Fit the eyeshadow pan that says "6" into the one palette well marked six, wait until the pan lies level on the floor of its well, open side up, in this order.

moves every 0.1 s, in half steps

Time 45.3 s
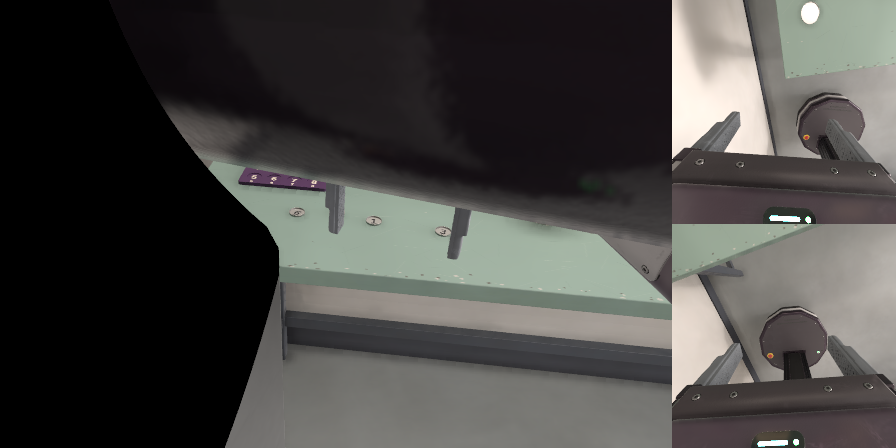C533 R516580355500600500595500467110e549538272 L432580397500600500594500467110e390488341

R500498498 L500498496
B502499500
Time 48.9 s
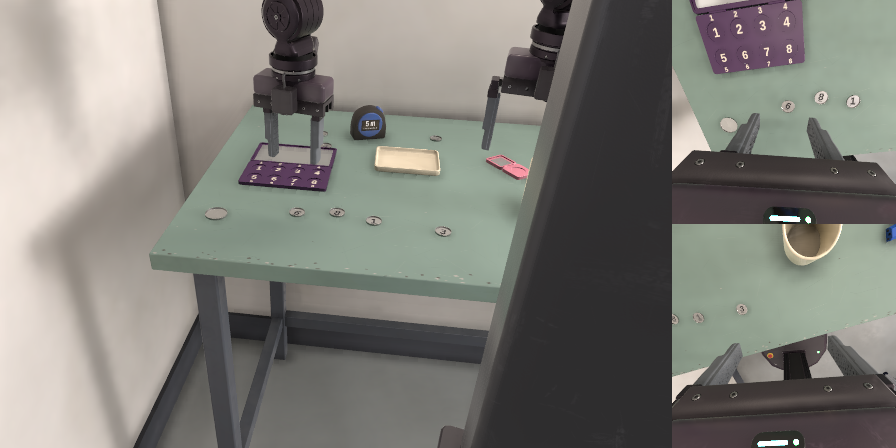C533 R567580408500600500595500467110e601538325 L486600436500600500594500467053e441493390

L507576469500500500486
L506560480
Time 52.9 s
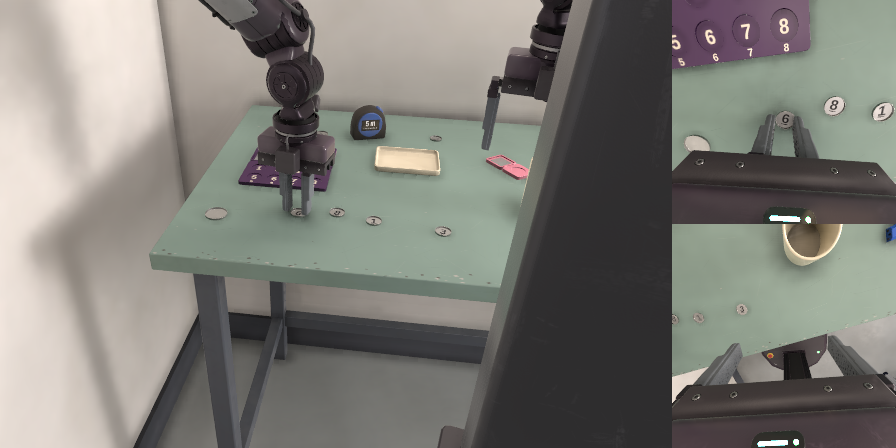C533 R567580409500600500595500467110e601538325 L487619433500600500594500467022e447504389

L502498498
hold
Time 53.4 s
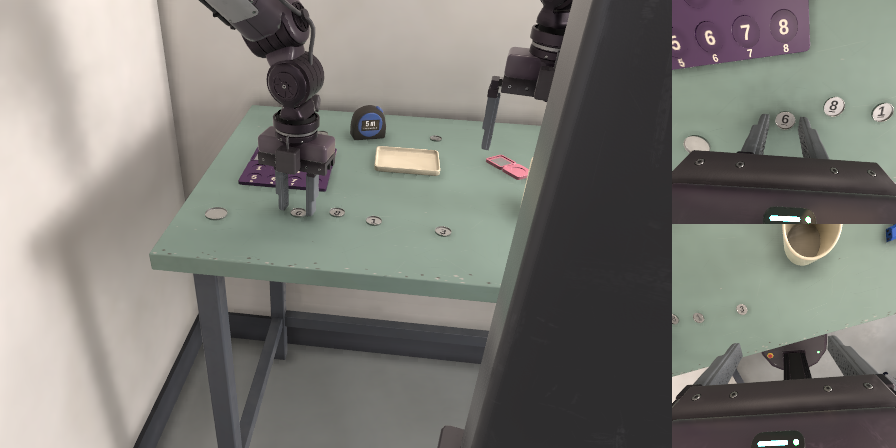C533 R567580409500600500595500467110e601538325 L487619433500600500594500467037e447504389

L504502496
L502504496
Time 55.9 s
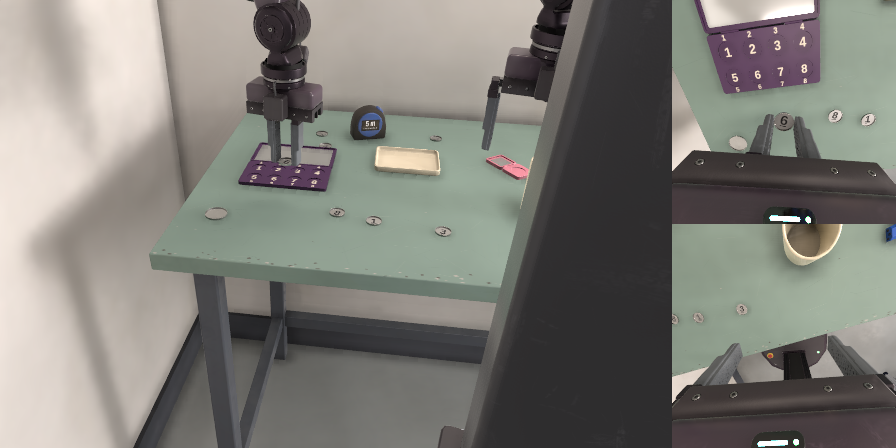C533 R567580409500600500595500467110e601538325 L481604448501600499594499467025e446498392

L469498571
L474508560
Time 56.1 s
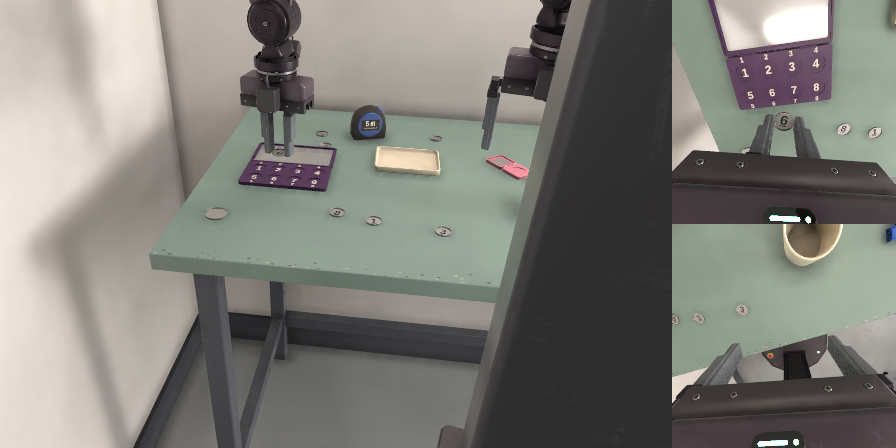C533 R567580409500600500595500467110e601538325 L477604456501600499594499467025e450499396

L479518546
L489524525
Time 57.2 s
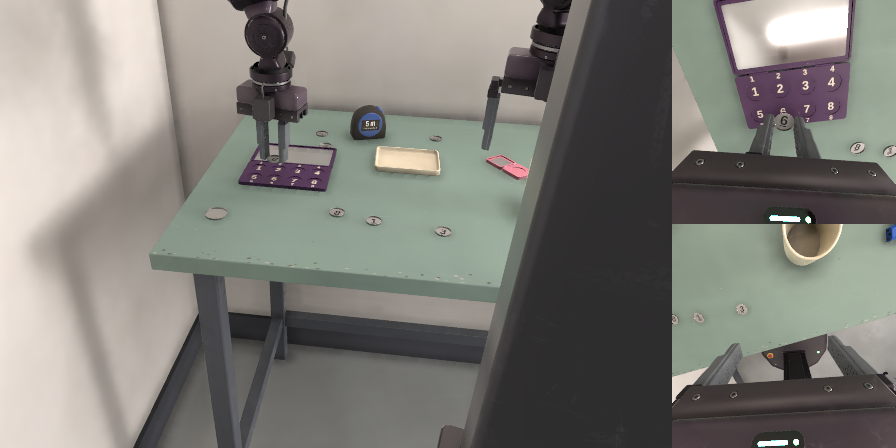C533 R567580409500600500595500467110e601538325 L475610461500600499594499467025e457503400

L500506496
L500514496
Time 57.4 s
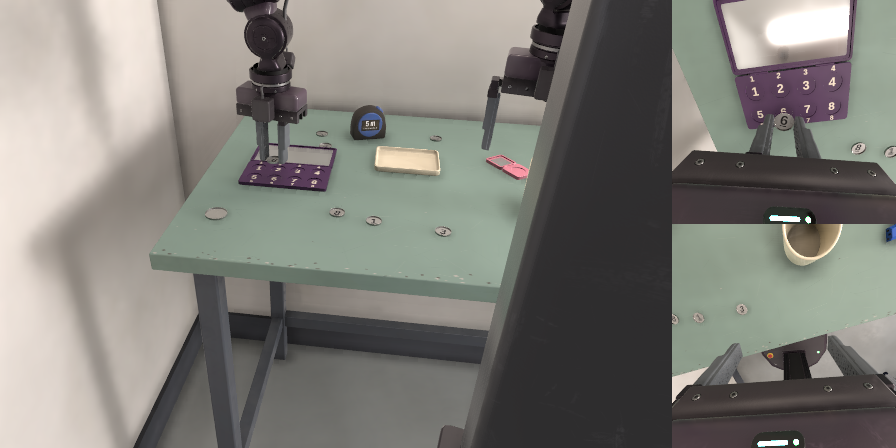C533 R567580409500600500595500467110e601538325 L475611461500600499594499467025e457503400

L501518494
L500518496
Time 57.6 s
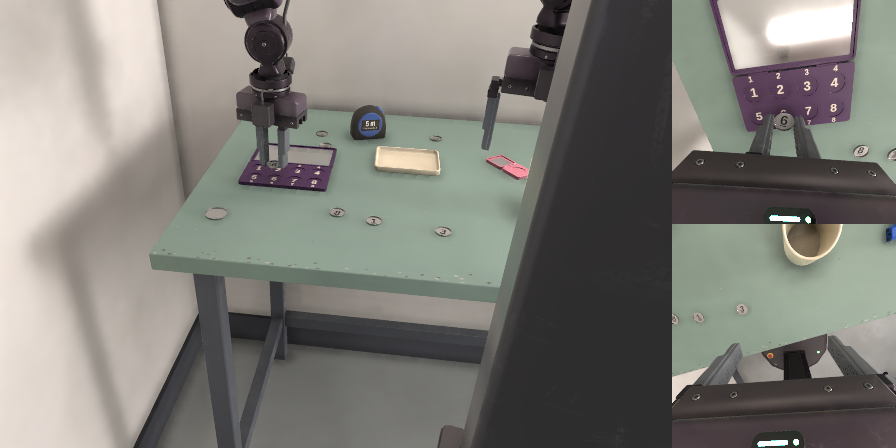C533 R567580409500600500595500467110e601538325 L475613461500600499594499467025e458504400

L500518496
L502516496
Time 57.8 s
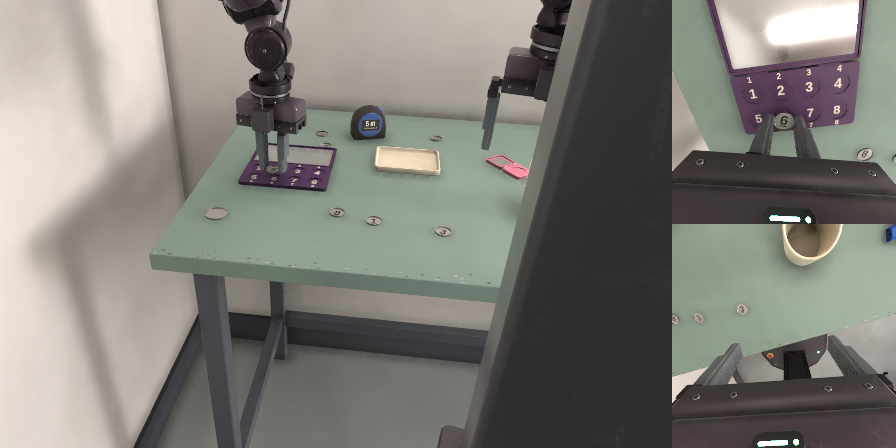C533 R567580409500600500595500467110e601538325 L475615461500600499594499467025e460505400

L502512496
L500508496
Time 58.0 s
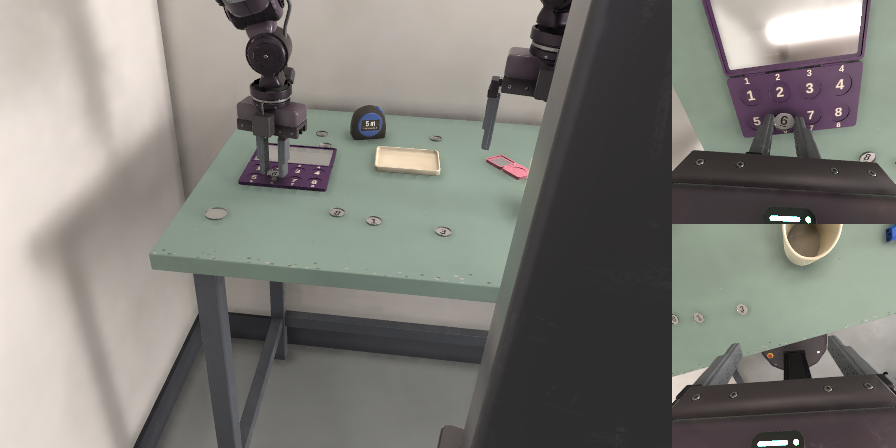C533 R567580409500600500595500467110e601538325 L475617461500600499594499467025e461506401

L500504498
L500500498
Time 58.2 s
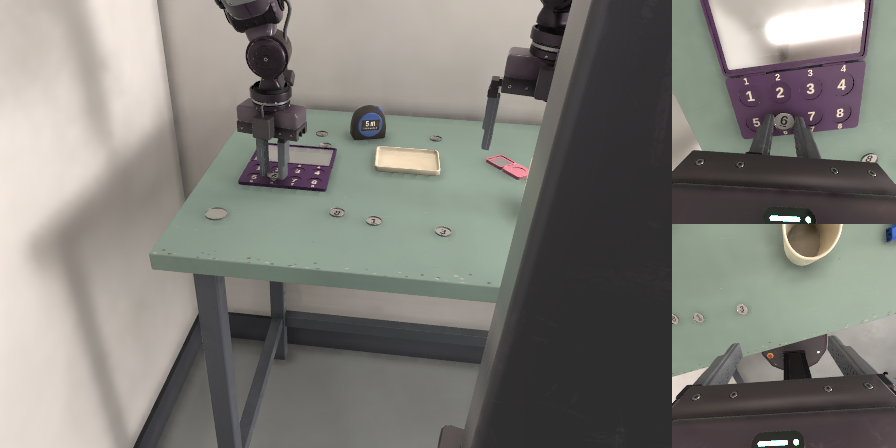C533 R567580409500600500595500467110e601538325 L475618461500600499594499467025e461506401

L502498496
L502498496
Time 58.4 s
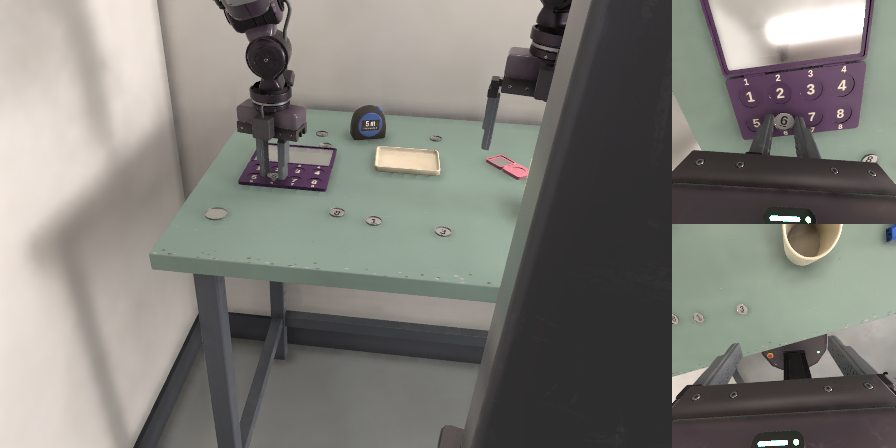C533 R567580409500600500595500467110e601538325 L475618461500600499594499467025e461506401

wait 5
L502498496
L502500496
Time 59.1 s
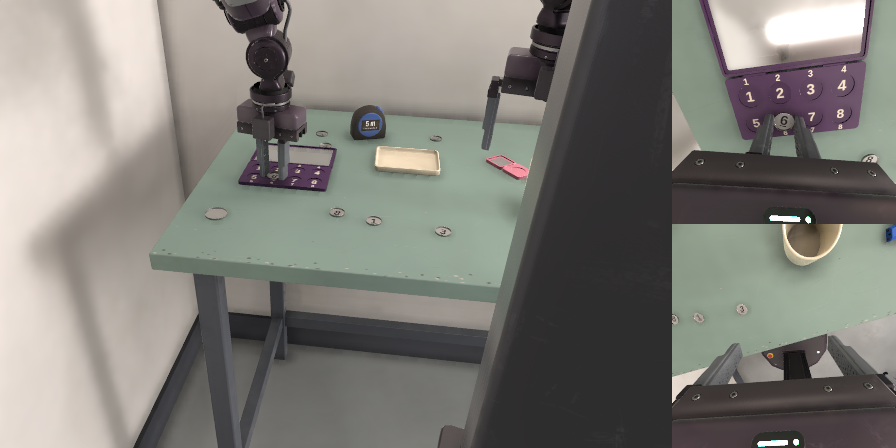C533 R567580409500600500595500467110e601538325 L475618461500600499594499467025e461506401

L500502496
L500500498
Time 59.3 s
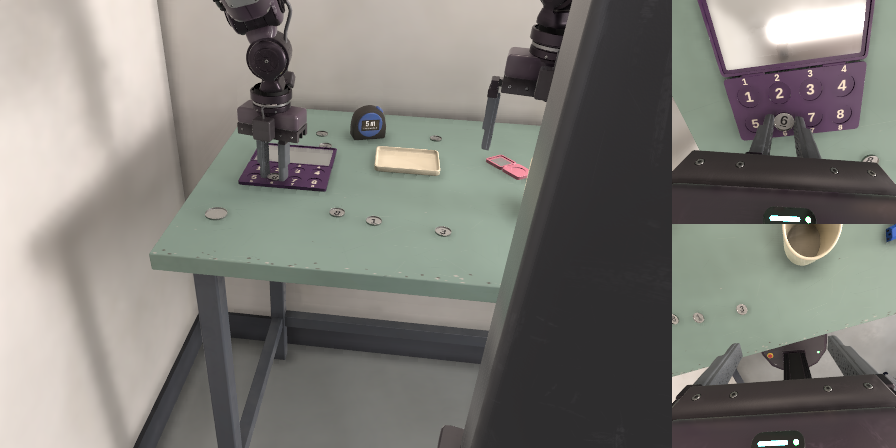C533 R567580409500600500595500467110e601538325 L475619461500600499594499467025e462507401

L500500498
hold
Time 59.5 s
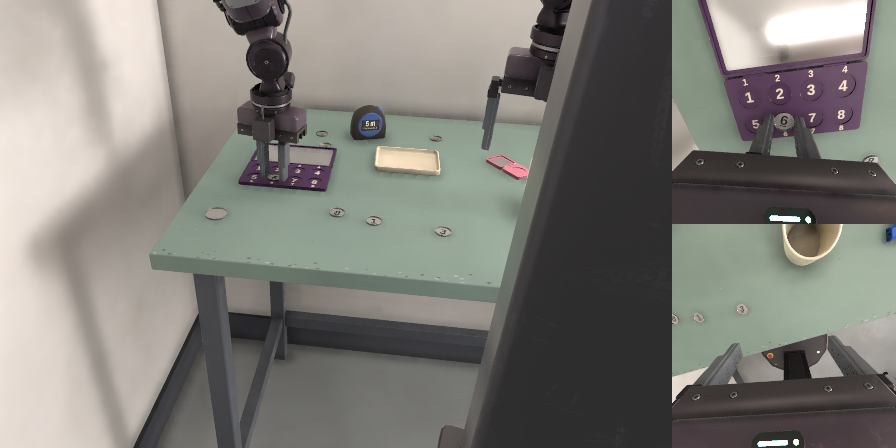C533 R567580409500600500595500467110e601538325 L475619461500600499594499467025e462507401

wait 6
L500500496500500500515
L500500496500500500507
hold
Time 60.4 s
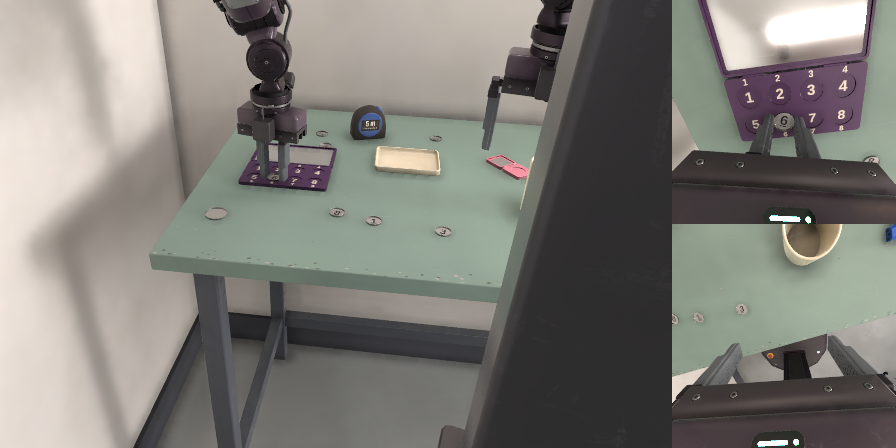C533 R567580408500600500595500467110e601538325 L475619461500600500594500467025e462507401

hold
hold
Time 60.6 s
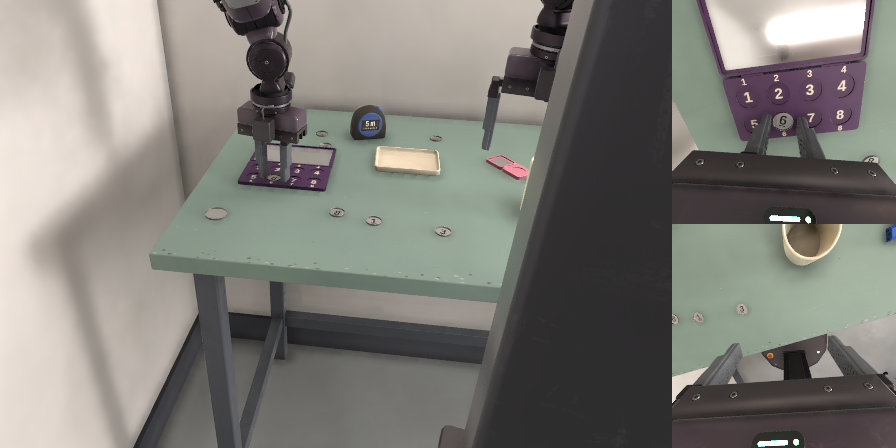C533 R567580408500600500595500467110e601538325 L475619461500600499594500467032e462507401

hold
L500496496
L500490496
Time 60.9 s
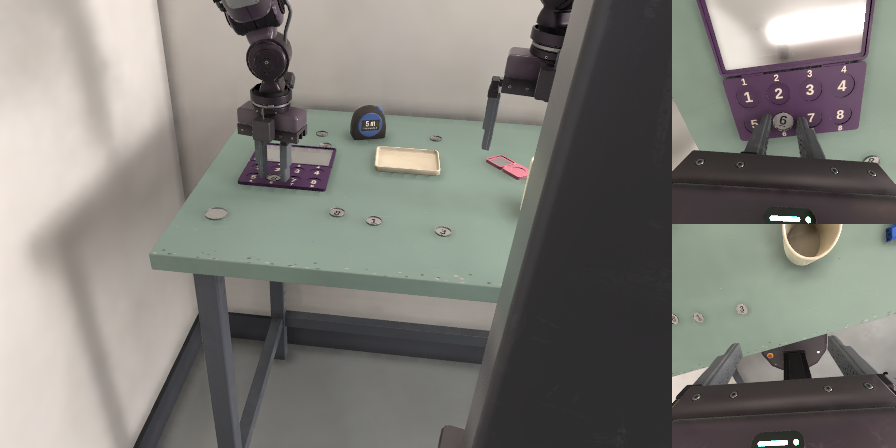C533 R567580409500600500595500467110e601538325 L475619461500600499594500467032e462507401

L500470498500500500514
L502442498e468470499
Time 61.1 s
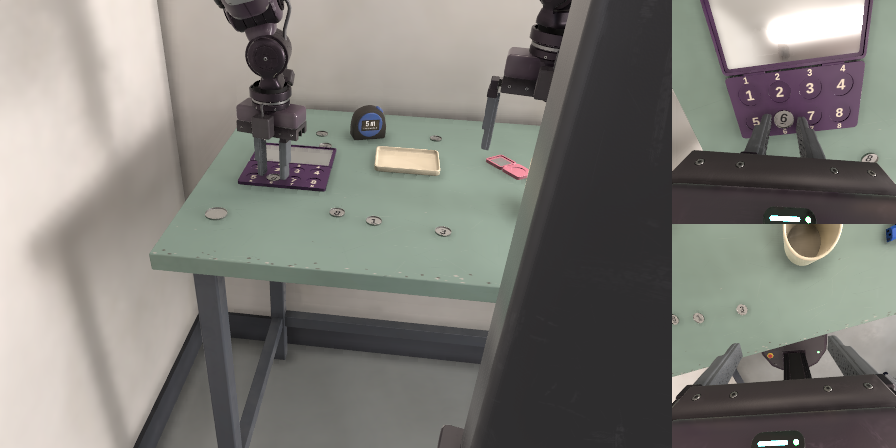C533 R567580409500600500595500467110e601538325 L475617461500600499594500467032e460506400

L502422496500500500521
L502412496
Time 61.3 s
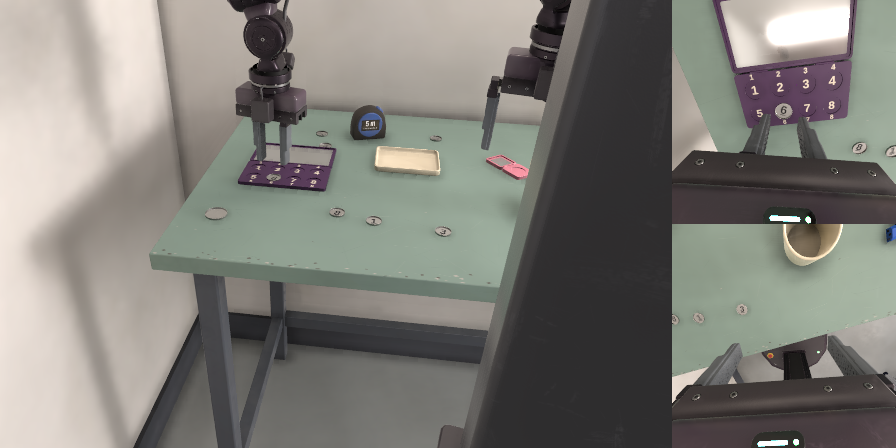C533 R567580409500600500595500467110e601538325 L475608461500600500594500467042e455501400

L502424496500500500519
L500452498
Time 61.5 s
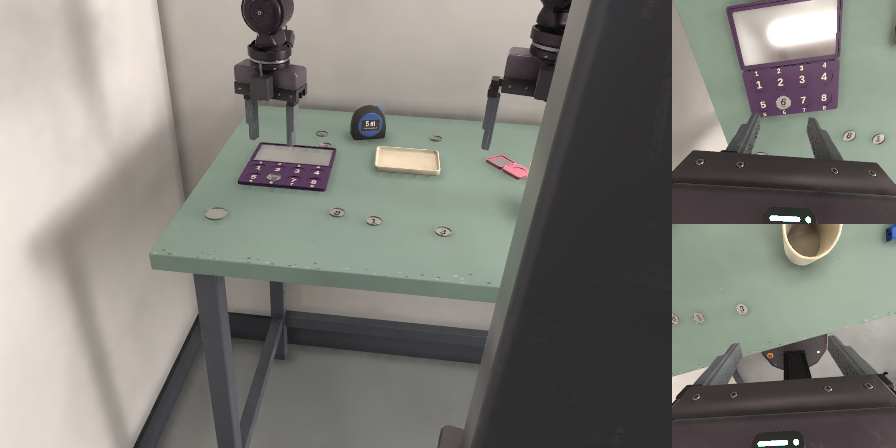C533 R567580408500600500595500467110e601538325 L475601461500600500594500467060e451497399

L500478498
L502492498
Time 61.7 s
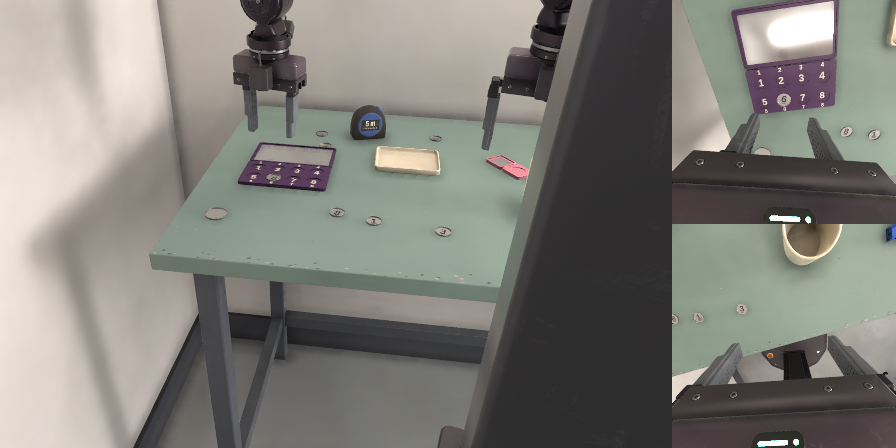C533 R567580408500600500595500467110e601538325 L475597461500600500594500467061e450496398

hold
hold
